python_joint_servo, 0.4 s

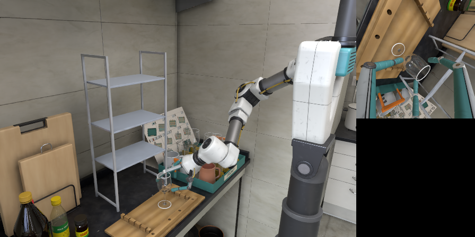R joints 62 16 -124 104 2 -77 117, 525 79 141, 72 10 -69, 69 9 72, 80, tips 0 -46 199, 40 23 199, -40 23 199. Torso joints 547. Base. Camera -143 823 746, 60 -74 -31, -77 -63 1
arm.servo_j([1.086, 0.276, -2.158, 1.818, 0.034, -1.352, 2.043])
arm.gripper.move(0.080)
arm.move_thumb(0.000, -0.046, 0.199)
arm.move_index(0.040, 0.023, 0.199)
arm.move_middle(-0.040, 0.023, 0.199)
torso.move(0.547)
base.move(0.000, 0.000, 0.000)

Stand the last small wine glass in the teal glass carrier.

arm.servo_j([1.255, 0.314, -1.963, 1.957, 0.545, -1.342, 1.878])
arm.gripper.move(0.076)
arm.move_thumb(0.000, -0.043, 0.199)
arm.move_index(0.036, 0.021, 0.199)
arm.move_middle(-0.036, 0.021, 0.199)
